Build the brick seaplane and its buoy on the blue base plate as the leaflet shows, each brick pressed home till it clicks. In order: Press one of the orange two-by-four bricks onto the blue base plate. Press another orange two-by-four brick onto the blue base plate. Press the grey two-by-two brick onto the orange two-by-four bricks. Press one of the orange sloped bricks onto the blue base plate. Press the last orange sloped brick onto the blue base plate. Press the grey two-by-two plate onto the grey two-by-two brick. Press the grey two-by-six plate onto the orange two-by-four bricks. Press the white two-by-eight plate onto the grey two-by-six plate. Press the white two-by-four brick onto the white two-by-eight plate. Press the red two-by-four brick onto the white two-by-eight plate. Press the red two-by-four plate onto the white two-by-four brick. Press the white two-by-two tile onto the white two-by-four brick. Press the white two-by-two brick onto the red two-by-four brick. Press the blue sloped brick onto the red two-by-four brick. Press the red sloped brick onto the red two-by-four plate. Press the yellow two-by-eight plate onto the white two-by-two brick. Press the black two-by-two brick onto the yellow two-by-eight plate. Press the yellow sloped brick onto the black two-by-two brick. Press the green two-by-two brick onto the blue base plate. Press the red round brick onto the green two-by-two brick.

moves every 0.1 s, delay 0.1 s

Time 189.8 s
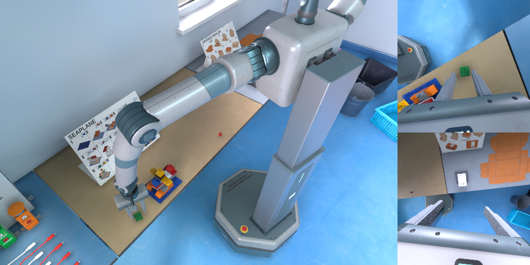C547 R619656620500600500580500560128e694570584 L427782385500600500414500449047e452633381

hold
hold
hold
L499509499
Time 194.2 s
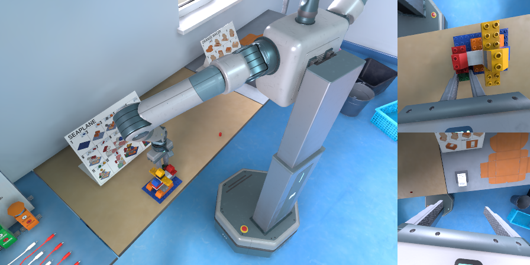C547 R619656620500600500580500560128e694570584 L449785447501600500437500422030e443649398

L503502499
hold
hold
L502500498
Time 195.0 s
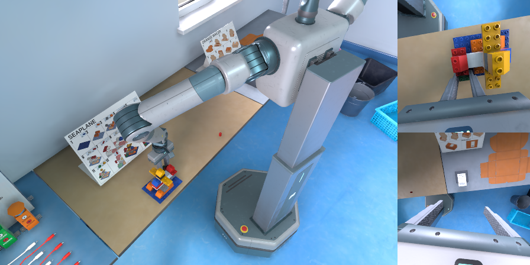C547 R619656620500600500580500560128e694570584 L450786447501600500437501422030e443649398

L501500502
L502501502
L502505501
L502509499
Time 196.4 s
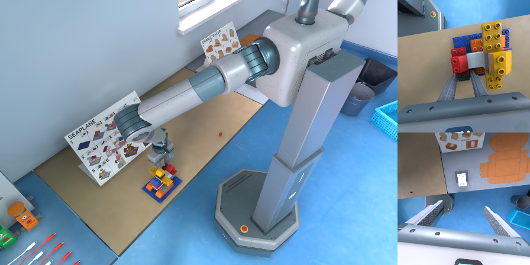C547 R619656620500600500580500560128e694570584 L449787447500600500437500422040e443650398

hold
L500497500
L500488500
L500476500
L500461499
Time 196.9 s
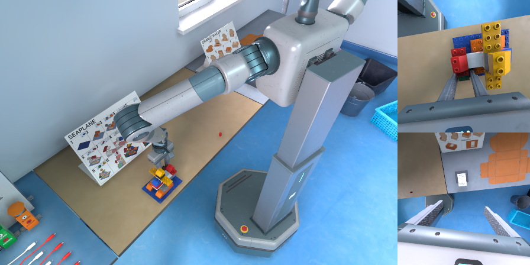C547 R619656620500600500580500560128e694570584 L449786447500600500437500422038e443650398

L503451501
L515450511
L530455523
L547468537
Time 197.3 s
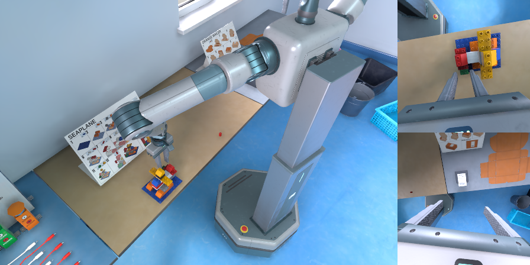C547 R619656620500600500580500560128e694570584 L450772448500600500437500422038e445641392

L557481547499500500493
L565493553
L567500555e484553555
L568505555e487559564
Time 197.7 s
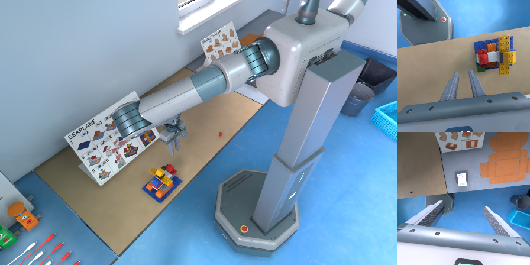C547 R619656620500600500580500560128e694570584 L466765462500600499437499422031e443647398

L568508555e492563571
L569511555e500567576
L569513555e508568579
L568515554e517568581
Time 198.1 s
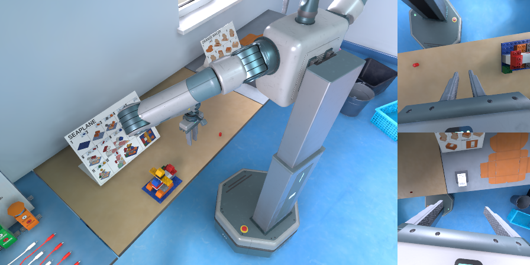C547 R619656620500600500580500560128e694570584 L488767480500600499437499422031e439667419

L567518554e525565580
L566521553e533561578
L563524551e538555572
L553526542501500500500e537544558
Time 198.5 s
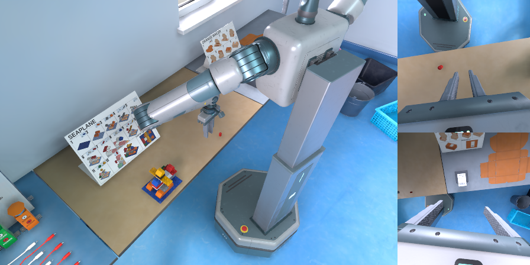C547 R619656620500600500580500560128e694570584 L509773498500600499437499422031e446688445

L540525531e531533541
L524517518
hold
L504503502
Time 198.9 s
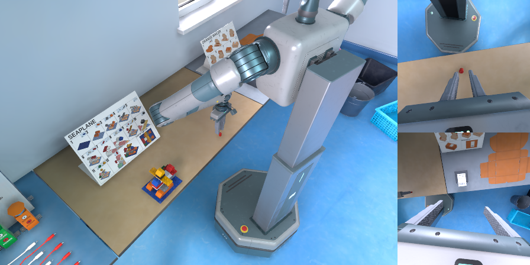C547 R620656620500600500580501560128e695570584 L523781510500600499437499422031e456701461

hold
hold
hold
hold
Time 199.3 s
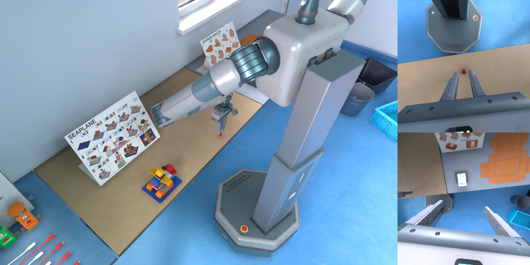C547 R620656620500600500580500560128e695570584 L525782511500600499437500422031e457702462

hold
L499500498
hold
hold
hold
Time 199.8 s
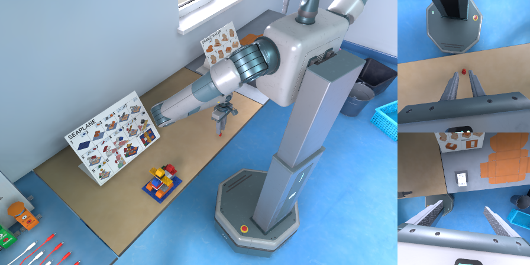C547 R620656620500600499580501560128e695570584 L524782511500600499437500422031e457702462

hold
L500510498
L500518498
L500520498
L500515498501499500500
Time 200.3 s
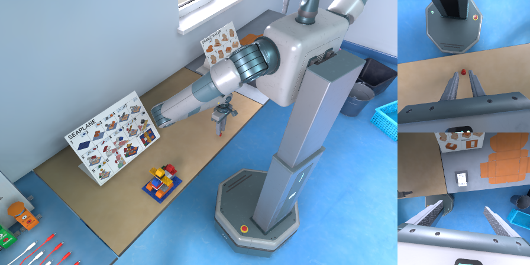C547 R620656620500600499580501560128e695570584 L524784511500600499437500422031e457702461

hold
L500504499501500500469
hold
L500500499500500500500
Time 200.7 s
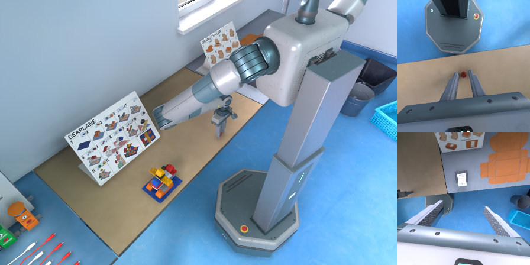C547 R620656620500600500580501560128e695570584 L524788511500600500438500422027e458704460

hold
L500499499
L500497499
L497493497
L485481488e484484490
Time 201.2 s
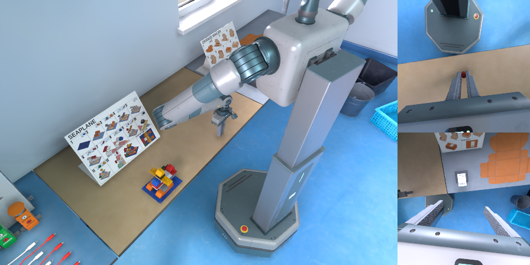C547 R620656620500600499580501560128e695570584 L524788511500600500438500422014e458704460

L471470476e472471475
L455465464e463458457
L443466454e461449441
L436470449e463441431
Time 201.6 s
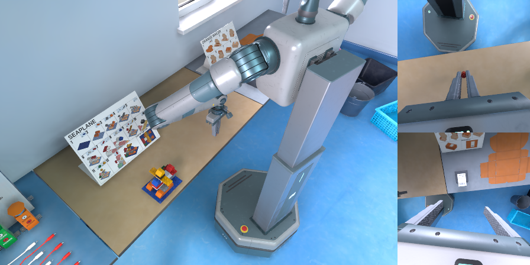C547 R620656620500600499580501560128e695570584 L515779503500600500438500422014e451696453

L433473446e469435425
L432477445e477432423
L431480444e485430423
L431484444e493431426
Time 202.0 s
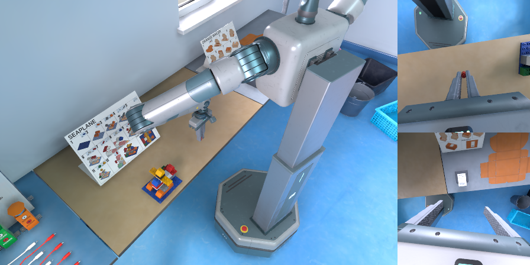C547 R619656620500600500580501560128e695570584 L493771486500600500438500422014e441677430

L430487444e501433430
L430493444e508440438
L430498444
L431509446
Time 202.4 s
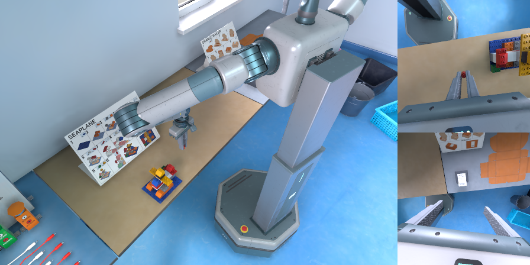C547 R619656620500600500580500560128e695570584 L471768467500600500438500422014e440655406

L435519449
L450529461
L467533473
L483525485
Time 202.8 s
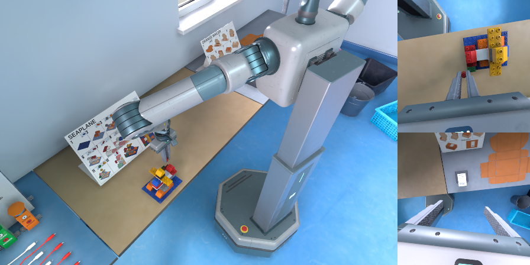C547 R619656620500600500580500560128e694570584 L452774452501600500438501422014e444644395

L493514493
hold
hold
hold
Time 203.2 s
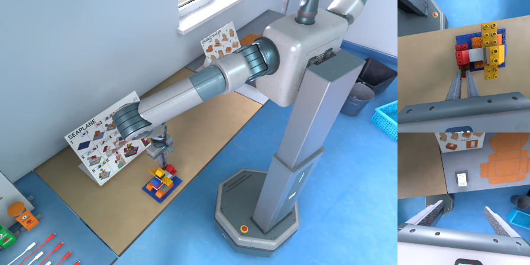C547 R619656620500600500580500560128e694570584 L449779450500600500438500422014e444646396

hold
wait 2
L501499501
hold
hold
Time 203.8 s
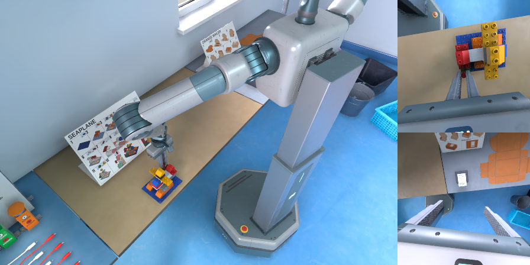C547 R619656620500600500580500560128e694570584 L449779450500600500438500422014e444646396

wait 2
L501503500
L501506500
L501505501
L502503501
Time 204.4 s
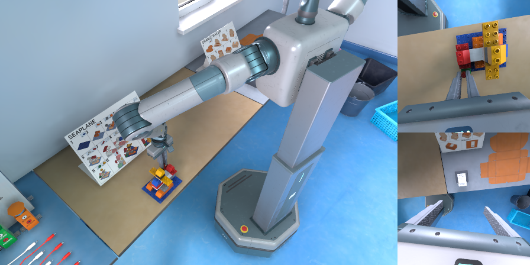C547 R619656620500600500580500560128e694570584 L449780450500600500438500422014e444647397

L502500499
L502500498
L500500497
L498501497
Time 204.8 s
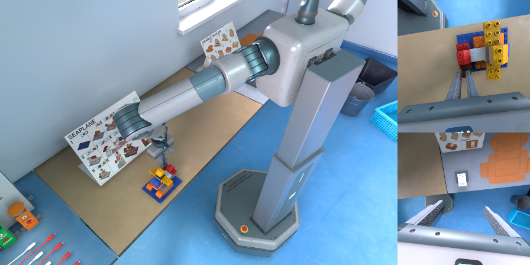C547 R619656620500600500580500560128e694570584 L449781450500600500438500422014e443648397

L498501499
L499500501
L500500502
L502500502
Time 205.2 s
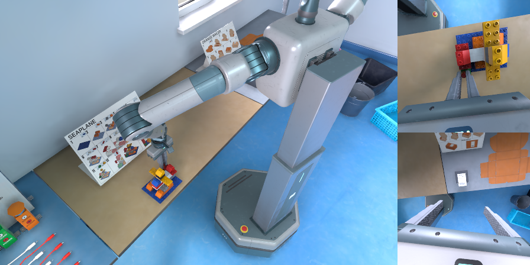C547 R619656620500600500580500560128e694570584 L449781450500600500438500422014e443648397

L502503501
L502506499
hold
hold
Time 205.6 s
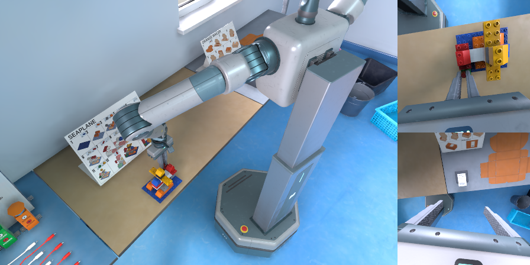C547 R619656620500600500580500560128e694570584 L449782450500600500438500422014e443648397

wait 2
L501501499
L501500499
L501499499
L501499499500500500511
hold
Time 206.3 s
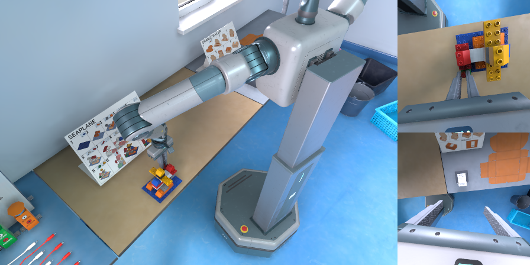C547 R619656620500600500580500560128e694570584 L449782450500600500438500422014e443648397

hold
hold
L500497500
L500487500
L500474501
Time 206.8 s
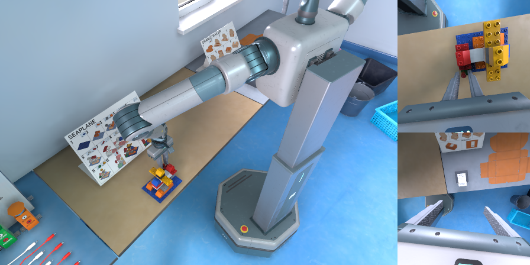C547 R619656620500600500580500560128e694570584 L449782450500600500438500422025e443648397

L498457509
L495444519
L491435530
L489433536
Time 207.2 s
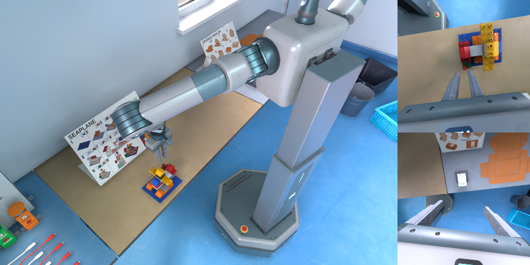C547 R619656619500600500580500560128e694570584 L447768454500600500438500422025e445642394

L487434541
L487438542499500500540
L489450538499500500540
L491465532500500499540
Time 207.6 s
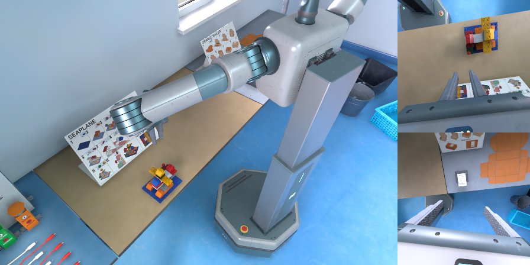C547 R619656620500600500580500560128e694570584 L443747467499600500438499421049e444638393

L494480520500500499516
hold
L499496504
hold
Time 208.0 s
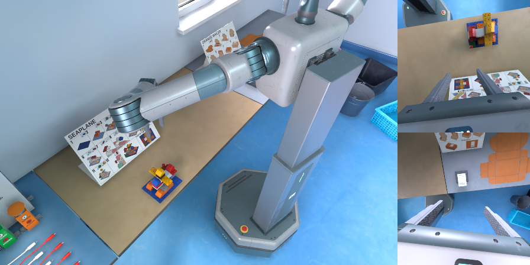C547 R619656620500600500580500560128e694570584 L441741473500600500438500422080e443638396

hold
hold
hold
hold
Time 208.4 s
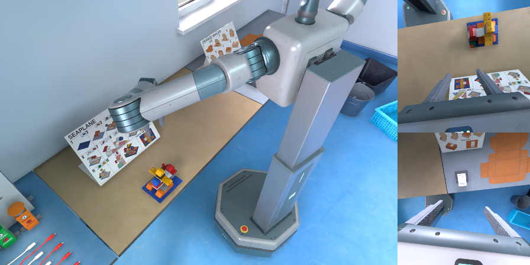C547 R619656620500600500580500560128e694570584 L441741474500600500438500422080e443639396

hold
hold
hold
hold
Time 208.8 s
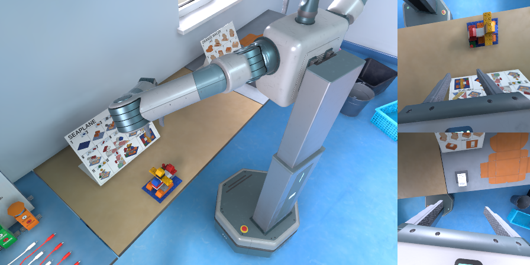C547 R619656620500600500580500560128e694570584 L441741474500600500438500422080e442639396

done
